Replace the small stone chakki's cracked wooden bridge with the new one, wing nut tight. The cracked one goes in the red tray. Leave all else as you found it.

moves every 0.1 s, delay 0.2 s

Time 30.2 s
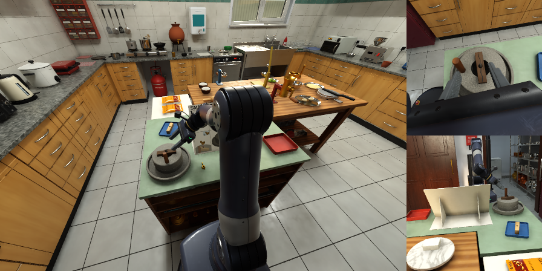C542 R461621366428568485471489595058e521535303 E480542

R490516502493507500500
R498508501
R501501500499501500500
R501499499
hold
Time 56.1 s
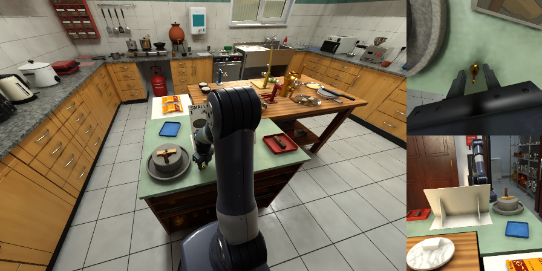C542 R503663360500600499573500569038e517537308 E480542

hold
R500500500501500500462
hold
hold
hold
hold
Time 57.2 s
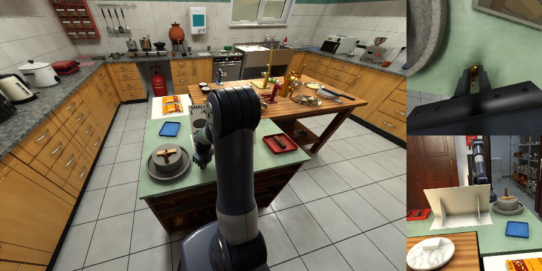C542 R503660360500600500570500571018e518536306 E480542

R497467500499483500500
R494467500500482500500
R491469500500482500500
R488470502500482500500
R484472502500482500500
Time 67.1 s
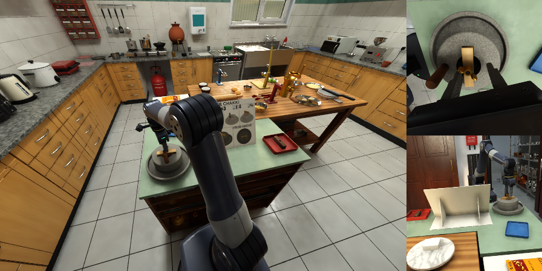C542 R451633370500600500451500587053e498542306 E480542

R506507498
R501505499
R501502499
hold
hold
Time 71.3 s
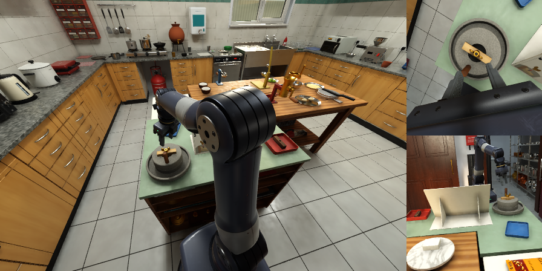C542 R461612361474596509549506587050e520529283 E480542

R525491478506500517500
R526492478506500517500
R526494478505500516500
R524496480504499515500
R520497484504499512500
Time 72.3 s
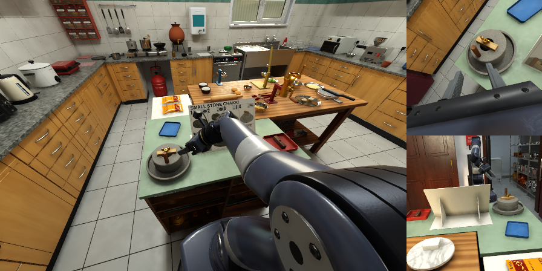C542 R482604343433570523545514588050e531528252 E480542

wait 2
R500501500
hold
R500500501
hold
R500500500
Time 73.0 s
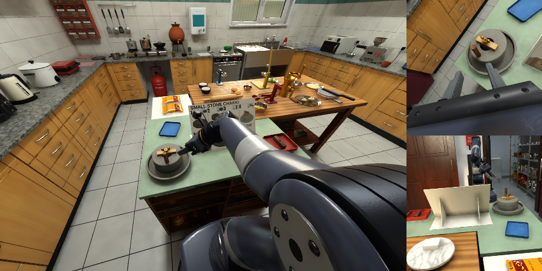C542 R482605343433571522545514588050e531528253 E480542

hold
hold
hold
hold
hold
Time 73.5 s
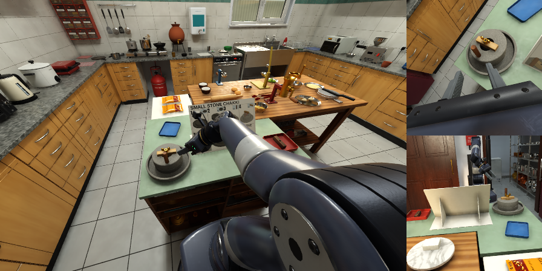C542 R482605343433571522545514588050e531528253 E480542

hold
hold
hold
hold
hold
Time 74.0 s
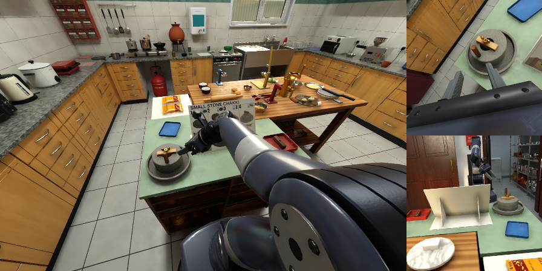C542 R482605343433571522545514588050e531528253 E480542

done
